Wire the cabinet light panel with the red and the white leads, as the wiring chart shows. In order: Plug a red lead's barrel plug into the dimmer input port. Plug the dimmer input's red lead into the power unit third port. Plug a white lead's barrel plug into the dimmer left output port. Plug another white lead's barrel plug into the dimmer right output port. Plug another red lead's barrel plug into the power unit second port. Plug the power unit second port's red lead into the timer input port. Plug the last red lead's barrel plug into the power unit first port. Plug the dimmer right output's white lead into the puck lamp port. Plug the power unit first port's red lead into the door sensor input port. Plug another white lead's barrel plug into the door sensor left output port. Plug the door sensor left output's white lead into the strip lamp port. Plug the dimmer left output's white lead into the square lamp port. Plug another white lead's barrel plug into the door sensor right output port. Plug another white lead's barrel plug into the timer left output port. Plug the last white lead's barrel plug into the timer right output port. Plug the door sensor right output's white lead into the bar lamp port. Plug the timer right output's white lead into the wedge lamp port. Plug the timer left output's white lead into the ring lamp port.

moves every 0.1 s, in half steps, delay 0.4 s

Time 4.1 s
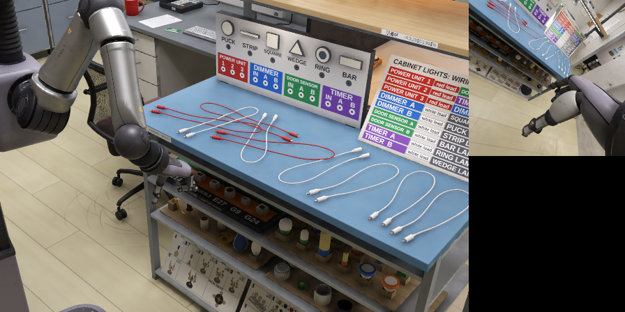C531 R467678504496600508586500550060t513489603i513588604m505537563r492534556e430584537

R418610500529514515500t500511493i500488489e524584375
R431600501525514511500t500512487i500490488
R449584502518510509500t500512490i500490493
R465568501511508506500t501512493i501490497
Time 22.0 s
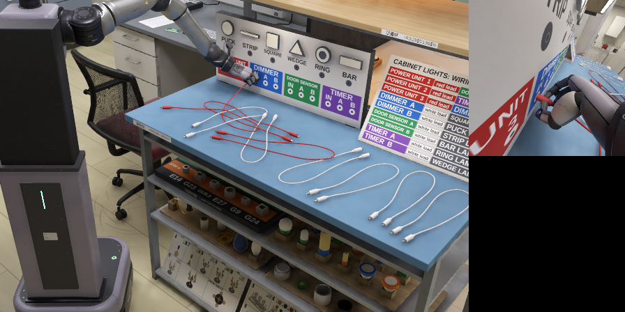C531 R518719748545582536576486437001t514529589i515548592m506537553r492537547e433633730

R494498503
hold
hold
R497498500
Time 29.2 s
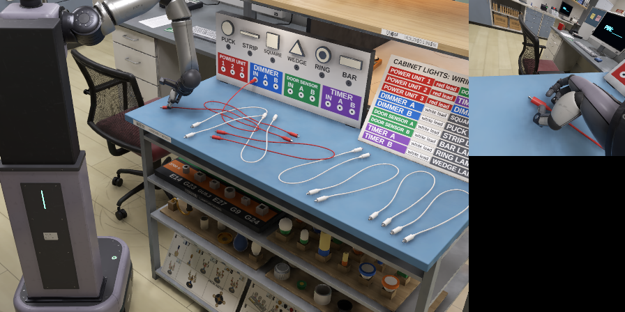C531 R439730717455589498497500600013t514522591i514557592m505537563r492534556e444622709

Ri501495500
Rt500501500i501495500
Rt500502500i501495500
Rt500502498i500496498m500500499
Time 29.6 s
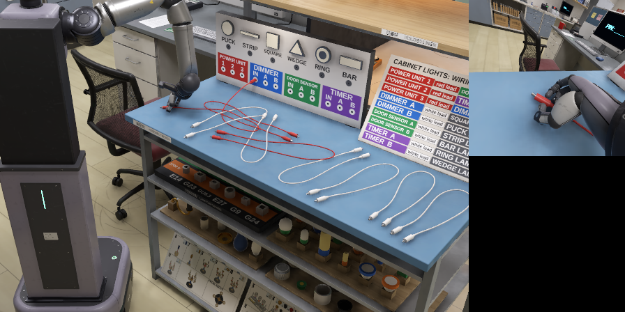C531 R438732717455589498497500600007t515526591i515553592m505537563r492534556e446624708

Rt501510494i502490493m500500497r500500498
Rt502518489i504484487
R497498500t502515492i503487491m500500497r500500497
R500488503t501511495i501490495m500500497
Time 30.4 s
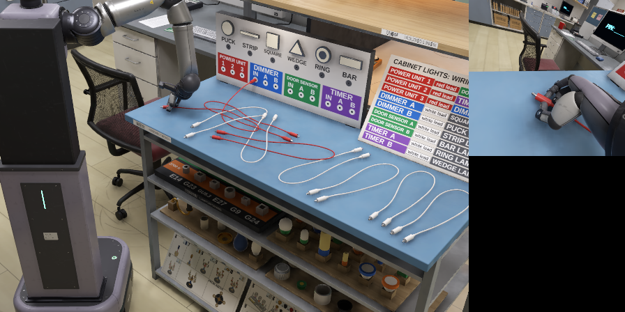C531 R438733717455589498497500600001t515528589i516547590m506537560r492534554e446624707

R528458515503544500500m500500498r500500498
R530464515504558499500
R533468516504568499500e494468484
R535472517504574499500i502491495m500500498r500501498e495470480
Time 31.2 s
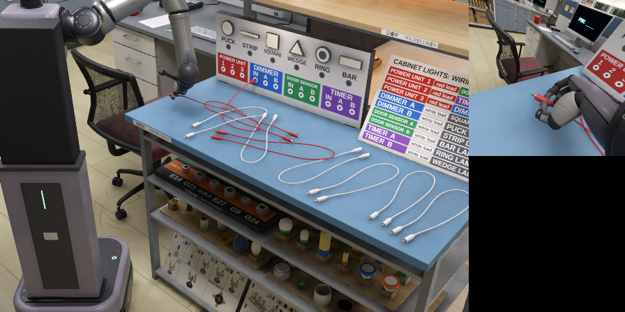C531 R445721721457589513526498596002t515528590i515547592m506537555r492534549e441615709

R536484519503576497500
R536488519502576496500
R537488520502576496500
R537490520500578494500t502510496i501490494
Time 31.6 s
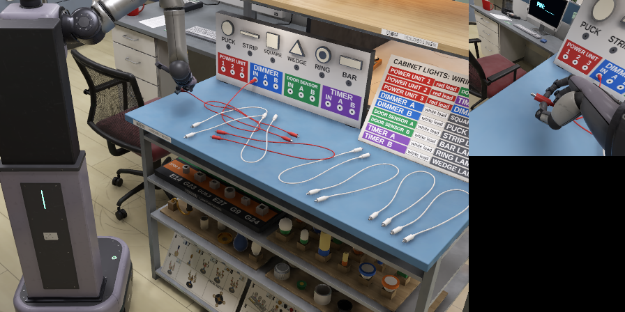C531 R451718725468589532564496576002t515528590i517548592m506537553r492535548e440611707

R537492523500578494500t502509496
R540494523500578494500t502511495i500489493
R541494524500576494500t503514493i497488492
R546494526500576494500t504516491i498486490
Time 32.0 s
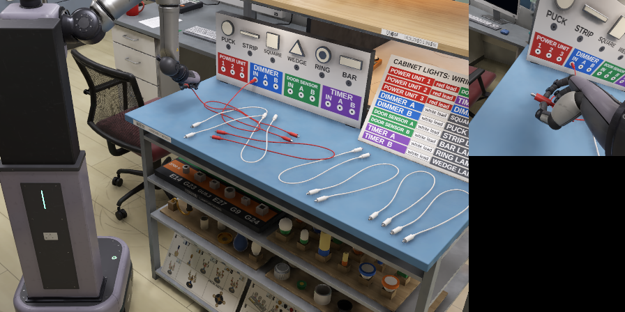C531 R458716728486589544590493543002t515528590i517547592m506538552r492536547e438607707

R545494529499576496500t504518490i503484489e474506546
R550496530497578494500t503519488i504483488e472510553
R554498535499576496500t503520488i504482487
R566502543499568496500
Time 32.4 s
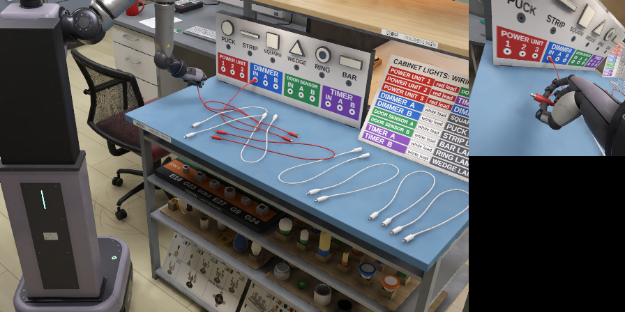C531 R466715732508589545600490501002t515528590i516547591m506538552r492536547e436606711

R581506550499556499500
R594510555499536499500
R594514555
R583516549
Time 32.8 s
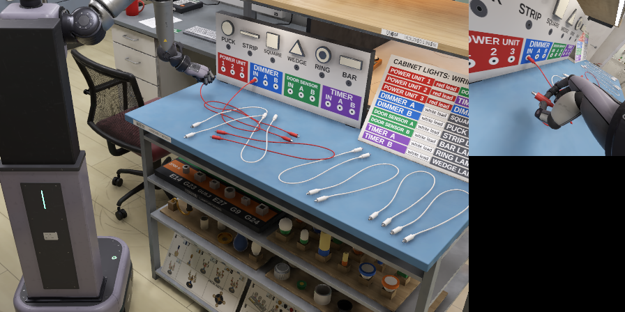C531 R475714737529588536590487459001t516529590i516547591m506538552r492536547e431607719

R568514541
R545512529
R528508518
hold
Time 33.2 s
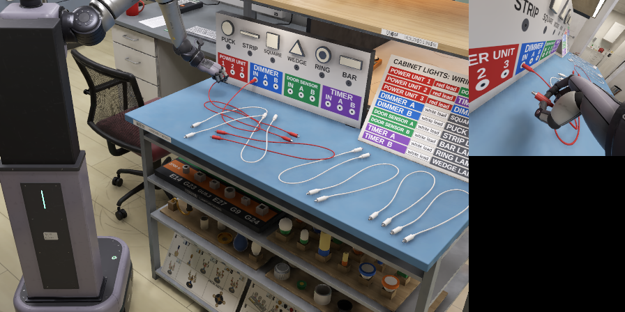C531 R490716745538588527578486439001t516529590i516547591m506538552r492536547e431615725

R504500504t501516491i503485490r499501499
Rt501511494i502489493m500500499
Rt501508496i502492495
hold
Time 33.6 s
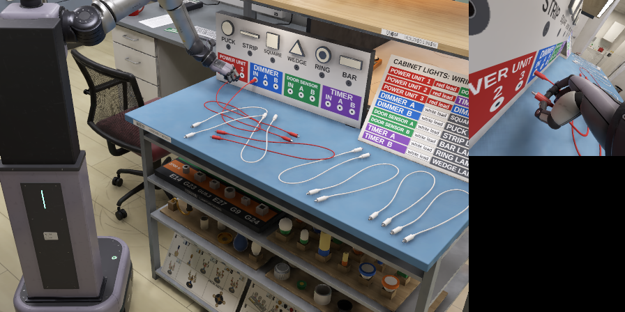C531 R499719751538588527577486438001t516529590i516547591m506538552r492536547e433622726

Rt501509496m500500501
hold
hold
hold
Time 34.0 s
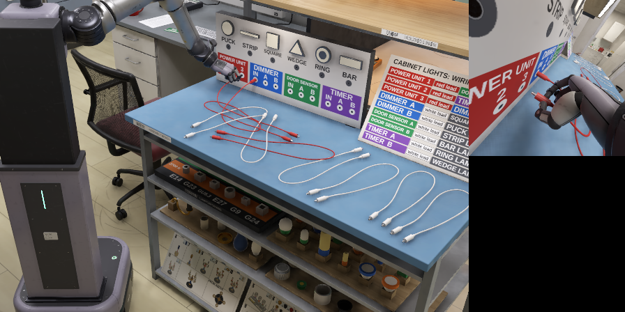C531 R500719752538588527577486438002t516528590i517547591m506538552r491537546e434623726

hold
hold
hold
R508502506504508496500t502509496i498491495r500500501
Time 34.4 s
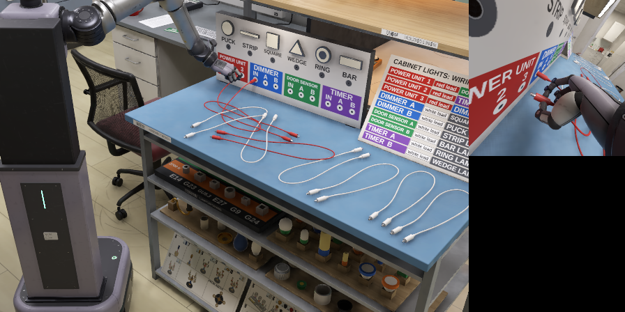C531 R500719752538588527577486438002t515528590i519547591m506538552r491537546e434623726

R518506514507516493500
R521508516507516493500
R518504516
R512500513503504497500
R507496510503500497500
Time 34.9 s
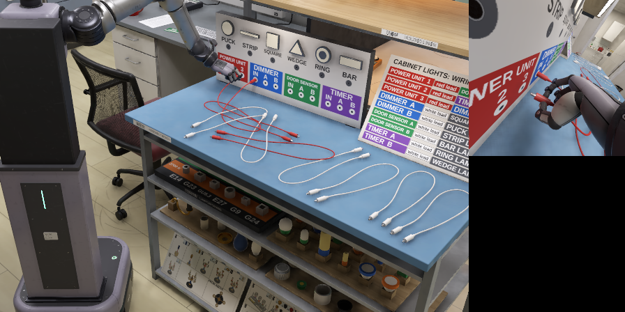C531 R501719752540588527576486437002t515528590i517547591m506538553r491537546e434623726

R501492510504498496500
R495490510506496495500
R494490508t502510496
Rt502513494i502489493
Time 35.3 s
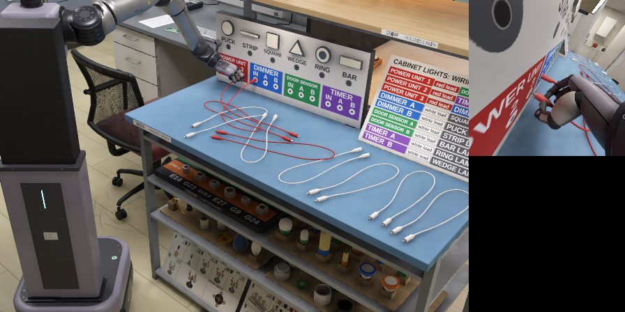C531 R504720755543586527572486432002t516528590i516547591m506538553r491537547e434628727

Rt502515493i503487492
Rt502516491i503485489
R500496506t502518490i503482487
Rt502519488i504481486
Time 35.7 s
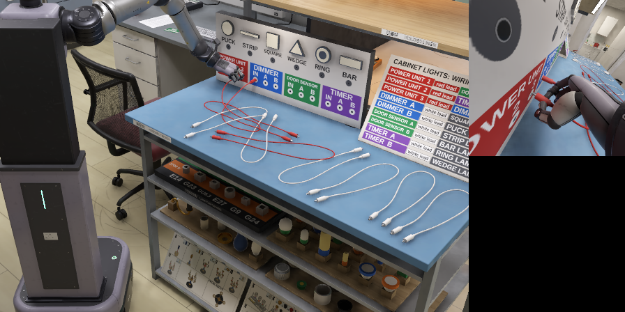C531 R504719756545584530572486432002t516528590i515547591m506538553r491537547e434628728

hold
R497498500
R489498491
R484496485
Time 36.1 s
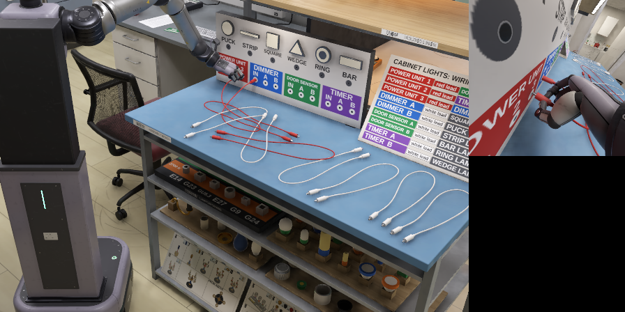C531 R504719756545584530572486432001t516529590i515548591m506538553r491537547e434627728

R482496481t502517490i504483487
R484496482t501513493i503486491m500500499r500500499
R489498488t500508496i502490494
Rt500507497i502491495
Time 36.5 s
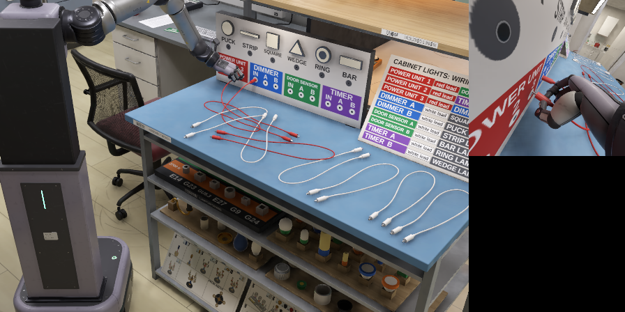C531 R503719756545584530572486432001t517529589i516547591m506538553r491537547e434627728

hold
R497498497m500500501
hold
hold
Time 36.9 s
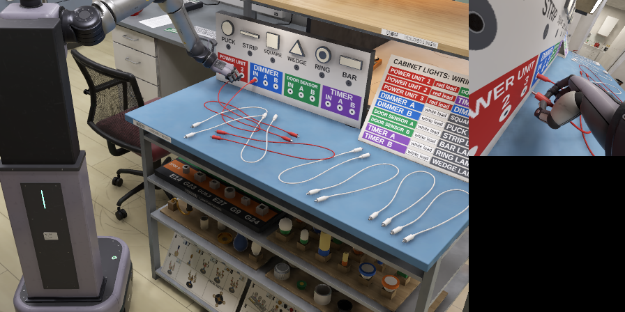C531 R501719753545584530572486433002t517529590i515547591m506538552r491537546e433625728

hold
R504498504493496507500
R509500510487492512500
R512500513487492512500
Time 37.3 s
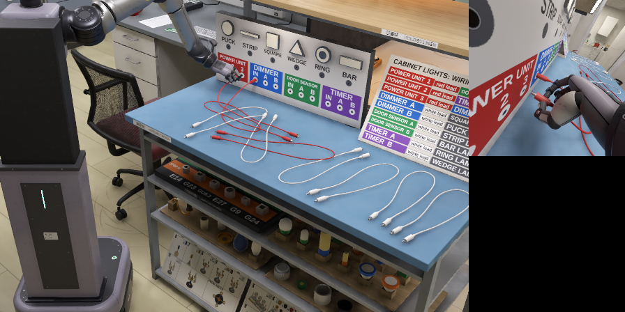C531 R501719753545584530572486433002t516528590i517547591m506538552r491537546e433625728

R511500512
R508498512
R507498510501498499500
R505496509504498496500
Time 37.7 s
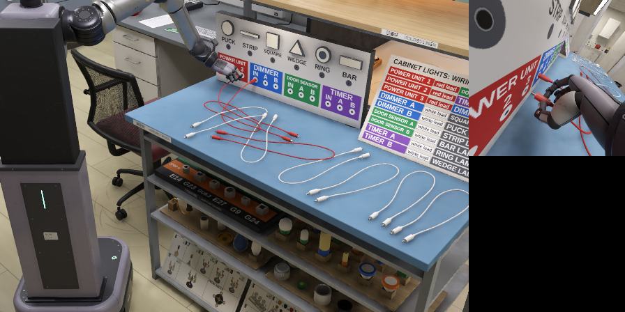C531 R502719754541587528574486435002t516528590i517547591m506538553r491537546e434625727

R503494506506498495500
hold
R498496504503500497500t502511495i501489493r500500501
Rt502513493i501487491
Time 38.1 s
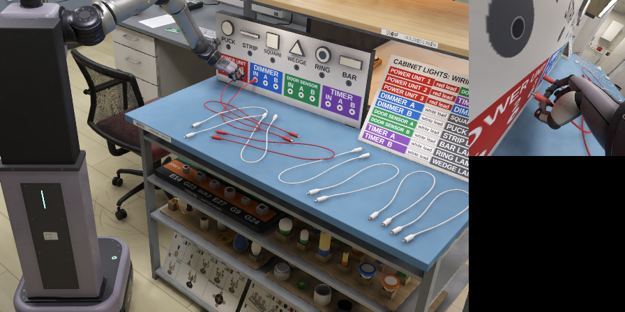C531 R503720756539588527576486436002t516528590i517547591m506538553r491537546e434626727

Rt502515492i502485490
Rt503517490i504484489
Rt503519489i504483487
R500498503503498497500t503520488i504482486
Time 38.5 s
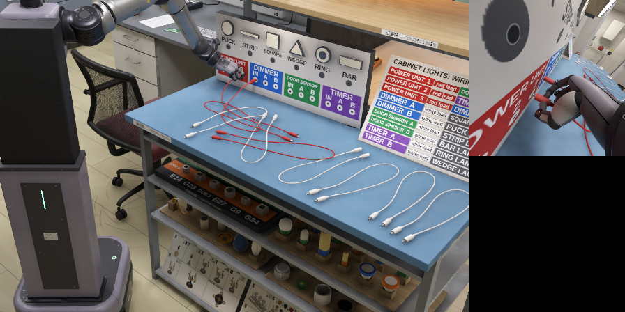C531 R504719756540587529576486436002t516528590i516547591m506538553r491537546e434626727

R503500506507498493500i504482487
R504500510513496491500
R505500512513496491500
R506498516512498492500
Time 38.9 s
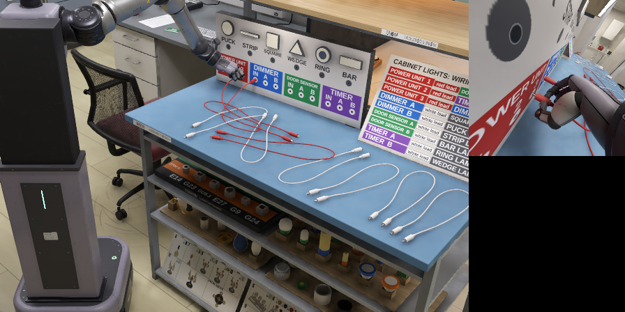C531 R504719757541587529576486436002t516529590i516547591m506538553r491537547e434626727

R506498519
R508496520
R508496523
R509496524
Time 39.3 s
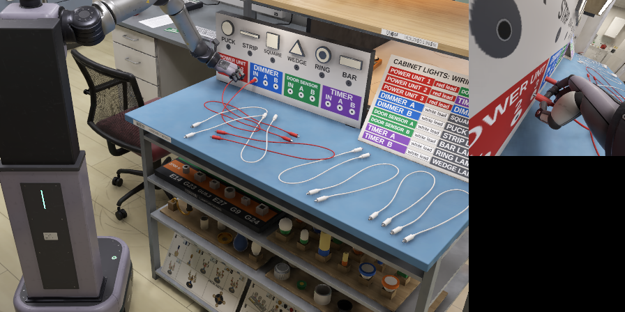C531 R504719757544583535576486437001t515529589i516547591m506538553r491537547e434627728

R508498523500498500500
hold
R502498514
R501498510t504520488i505480486
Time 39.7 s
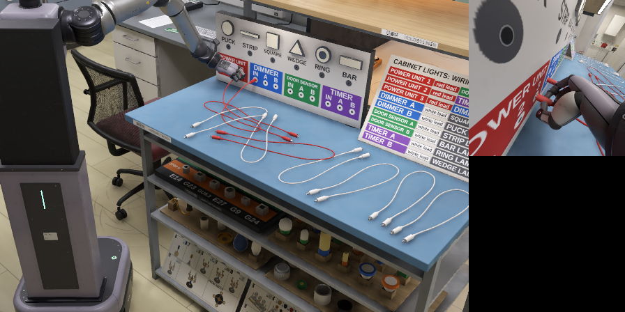C531 R505719758545581536576486436001t514529589i515547591m506538553r491537547e434628728

R497498506
R496498501
hold
R496498501
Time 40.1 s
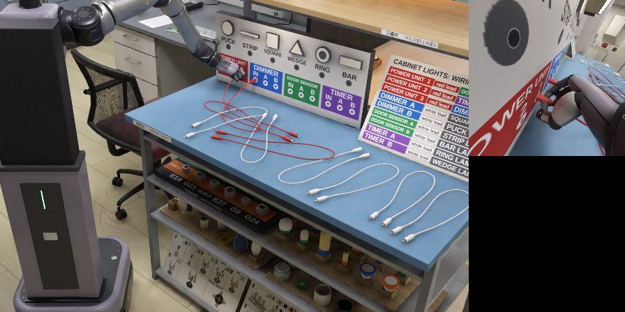C531 R505719759545582536576487436001t514529589i515548591m506538553r491537547e434629728

hold
hold
Rt503519488
Rt501510495i502489494
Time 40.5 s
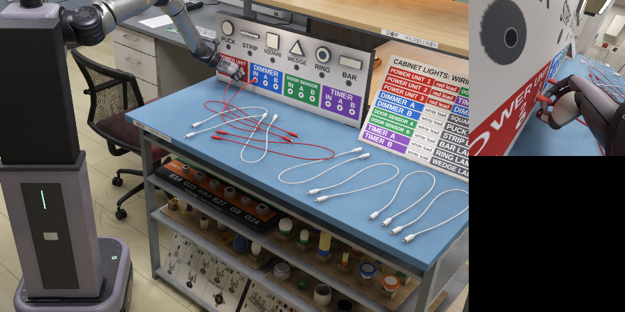C531 R505719759545581537576487437001t514529589i515548591m506538553r491537547e434628728

Rt500499500i500499500
Rt500498500i500501500
Rt500497500i499502500
Rt500496500i499503499
Rt500493500i499507499m500499503r500499502
Rt500496501i498508499m500499506r500499504
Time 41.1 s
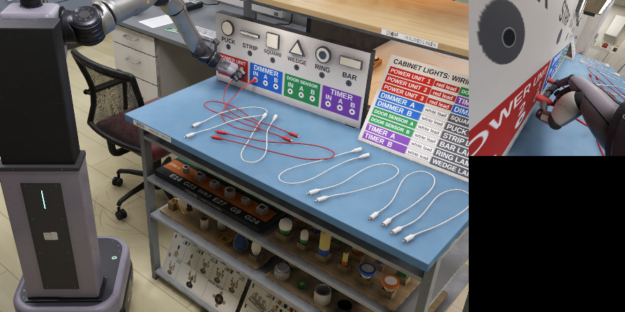C531 R505719758545582537576486437003t514528590i516549592m506538553r491537547e434628728

Rm500498506
Ri500502500m500499506r501499505
Ri500499500m500500502r501499506
R486494494m500500503r501499507
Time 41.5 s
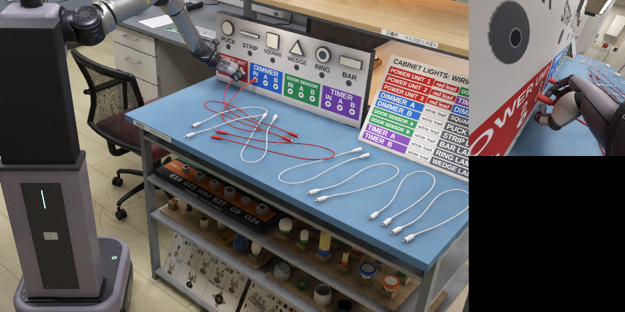C531 R505719759545582537576487437010t514523590i515554591m506537554r491536548e433628728

R468484486m499500503r500499506
R440472476m499501504r500499504
R412462469m500501502r500499501
R397460464500484500500m500501500r500500498
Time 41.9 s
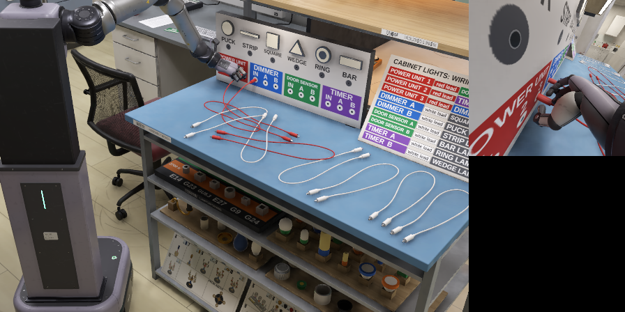C531 R505719759545582537576486437012t514522591i514557591m506536560r492535554e433628728

R391464464499460501500r500500497
R394472464497440503500
R398478466498428504500
R404484469498424507500
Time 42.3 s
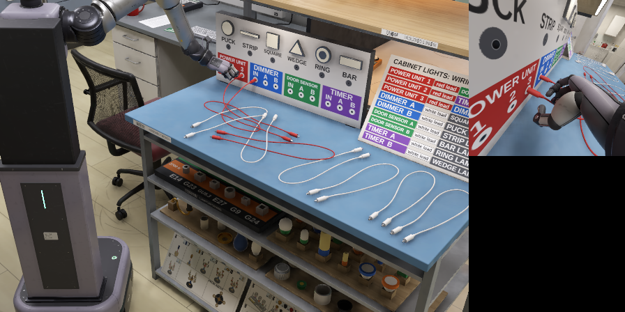C531 R495715755545582537577487437012t514522591i514557591m505537563r492533559e431621728

R408486473498422507500
R413490476498422507500
R416492479498422504500
R420494481498422504500
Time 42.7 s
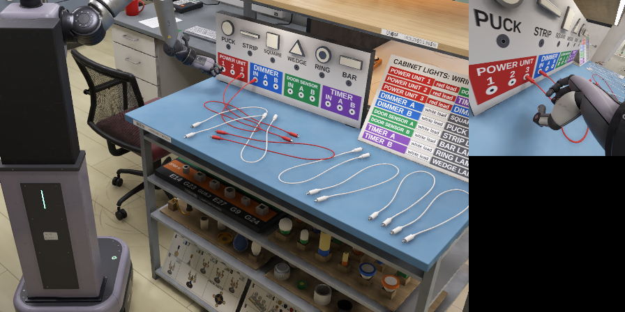C531 R478710750530583548593486465012t514522591i514557591m505537562r492534556e428609724

R424494483497420503500
R427494483496420504500e502492485
R431496481494420503500e496494496
R433498483494422503500e496498501
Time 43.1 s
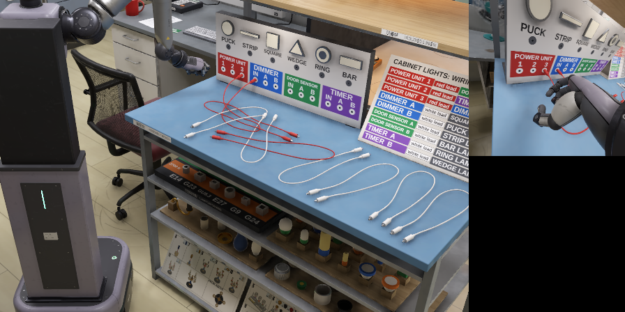C531 R464709746505584554599489508012t514522591i514557591m505537562r492534556e432603714

R437498485496422501500
R440498485496422501500
R441500483494420500500
R443502485494420500500
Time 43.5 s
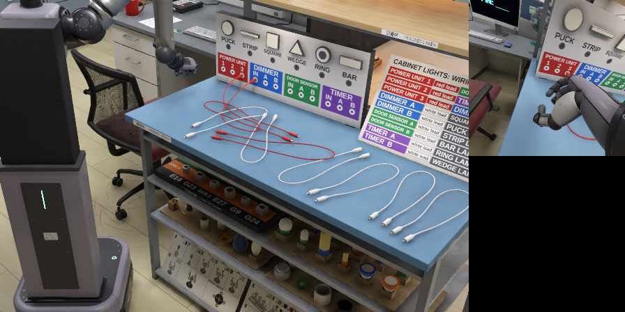C531 R451708743480585549586491550012t514522591i514557591m505537562r492534556e433602711

R445504485494422500500
R450504486496422498500
R451504485496422498500
R455504484496422498500
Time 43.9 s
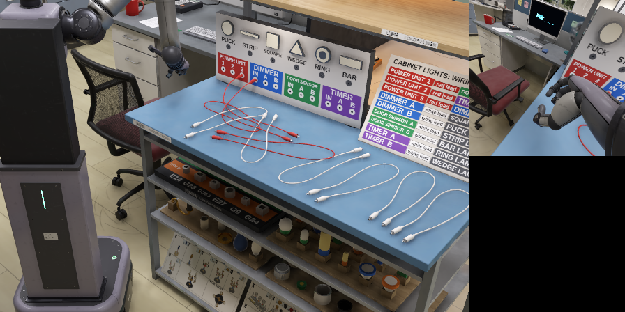C531 R441708740462586533557493582012t514522591i514557591m505537562r492534556e432602711

R458506484494422497500
R464508484496422496500
R468510483496422496500e487520533
R477512481497422497500e490522534
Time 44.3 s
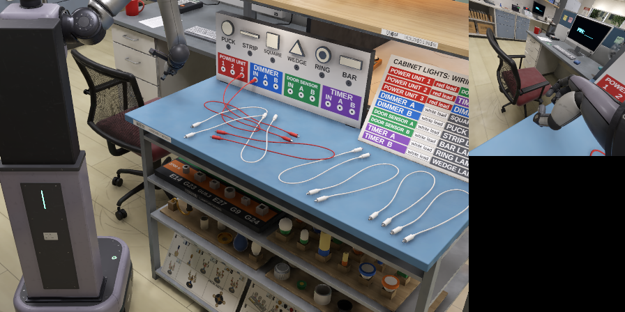C531 R433709737452587512516495599012t514522591i514557591m505537562r492534556e431603714

R487514480497422497500e490524534
R497514479499426496500
R505516479499434496500
R518516478500450497500
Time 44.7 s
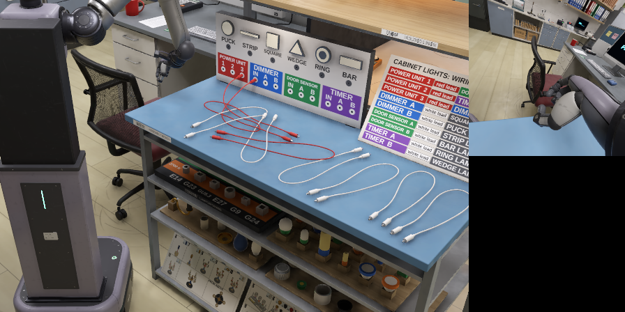C531 R427711734454588489472498596012t514522591i514557591m505537562r492534556e429606720

R532518476499470499500
R535516479
hold
hold
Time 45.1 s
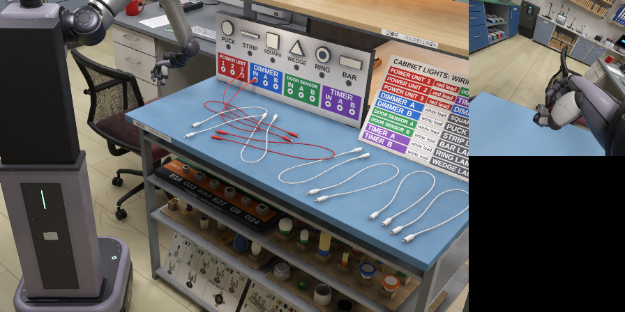C531 R427713730464589471436499577012t514522591i514557591m505537562r492534556e427610726

hold
hold
B499499500
B494494500
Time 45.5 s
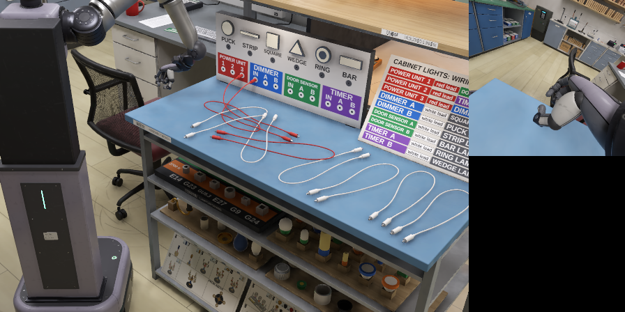C531 R432716727467589468429500571012t514522591i514557591m505537562r492534556e429614727

B485485500
B475475500
B467466500
B460460499
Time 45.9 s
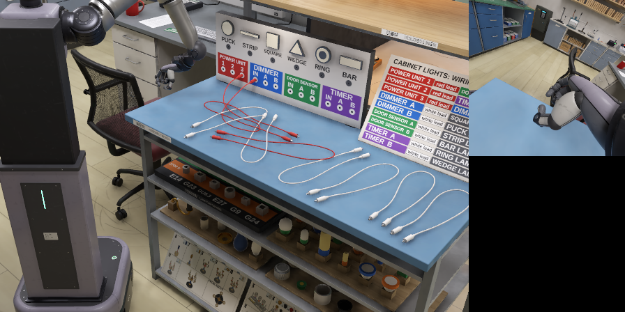C531 R433716727468589468429500571012t514522591i514557591m505537562r492534556e429614727

B456456499
B456455500
B458457500
B462462499
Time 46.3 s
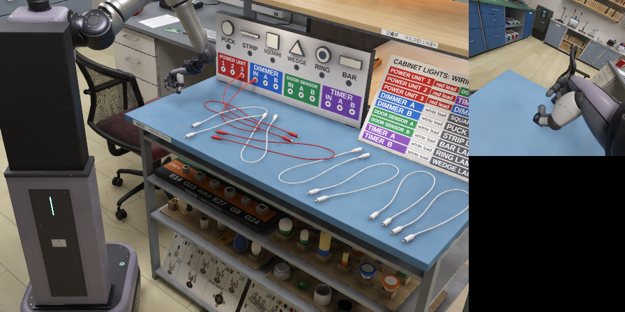C531 R444716716468589468429500571012t514522591i514557591m505537562r492534556e439614718

B469469499
B478478500
B488488500
hold
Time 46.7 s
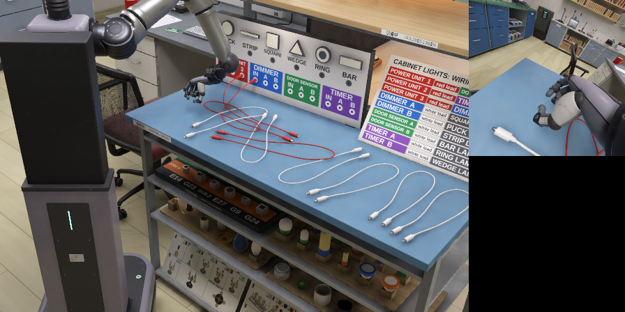C531 R464716697467589468430500571012t514522591i514557591m505537562r492534556e458614700

hold
hold
hold
hold
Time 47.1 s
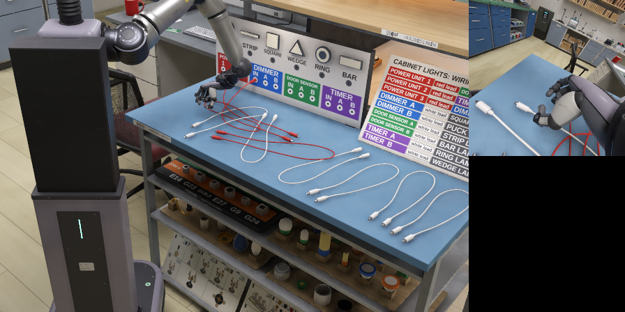C531 R472716689467589468430500571012t514522591i514557591m505537562r492534556e468614690

hold
hold
hold
R493508493500498500500
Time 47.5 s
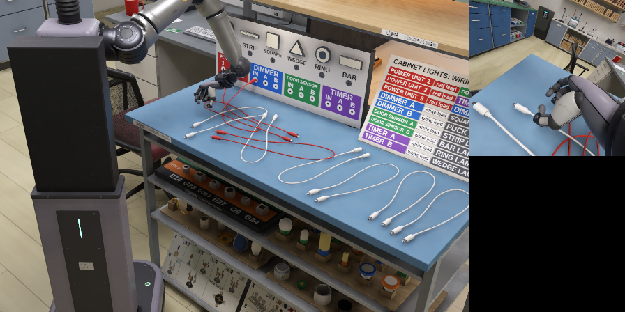C531 R471716690467589468430500571012t514522591i514557591m505537562r492534556e468614690

R488520484500496500500
R483536475500492500500
R480548472501492499500
R478554474501492499500
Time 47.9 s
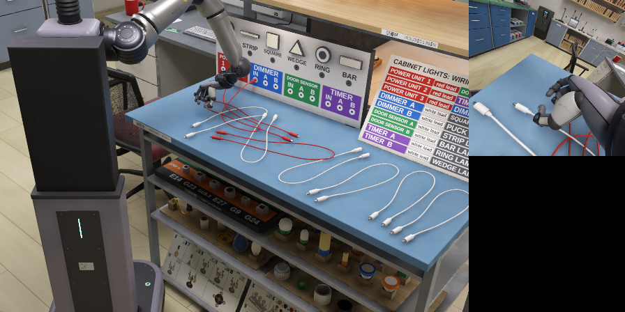C531 R471716690467589468430500571012t514522591i514557591m505537562r492534556e468614690

R481556477
R487550482
R492542488
R495530494
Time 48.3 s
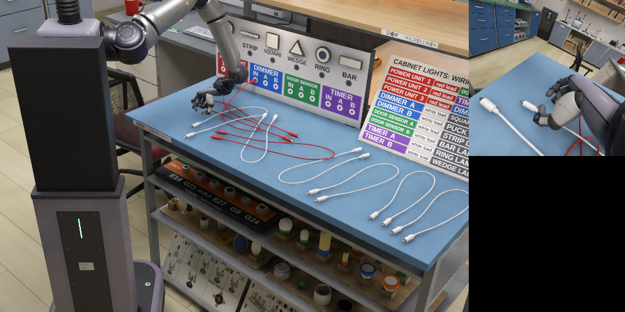C531 R469722686469589467427500568012t514522591i514557591m505537562r492534556e470617690

R496520498t500504500i500496500e512514492
R497510500t500505500
Ri500495500
Ri500495500
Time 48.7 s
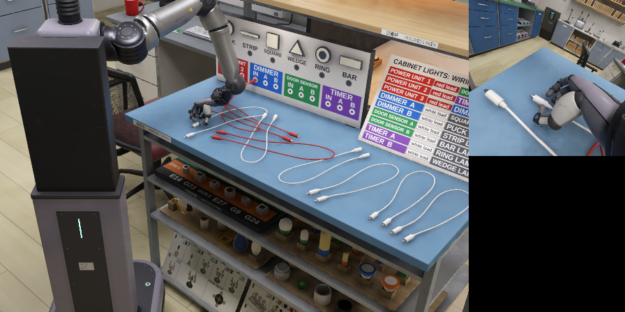C531 R467730683469589466426500567012t514522591i514557591m505537562r492534556e473624690

Ri500495500
Rt500501500i501495500
Rt500502500
Rt501502498i501496498r500500499
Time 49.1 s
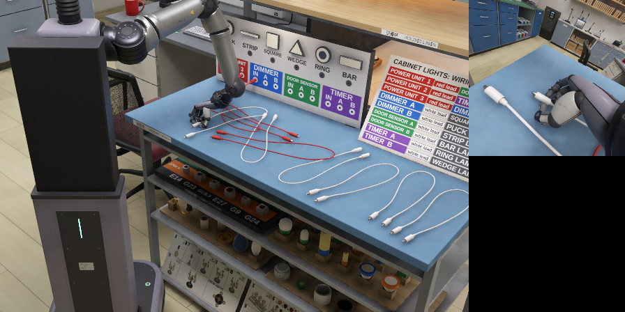C531 R467732683469589467426500567006t514527591i515553592m505537562r492534556e474626689

Rt501510494i502489493m500500498r500500498
Rt503518489i504483487m500500497r500500497
Rt503521488i505480486
R501488501t503520488m500500497r500500498
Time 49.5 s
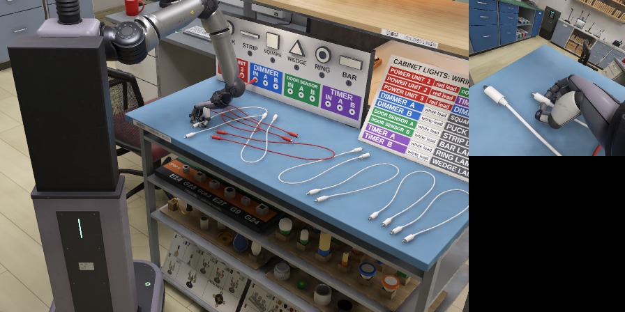C531 R467732683470589467426500567003t514527591i515549592m505537562r492534556e474626689

R504476504r500500498
R511460512500504500500m500500497r500500498
R518450519500512500500r500500498
R526450525501528504500
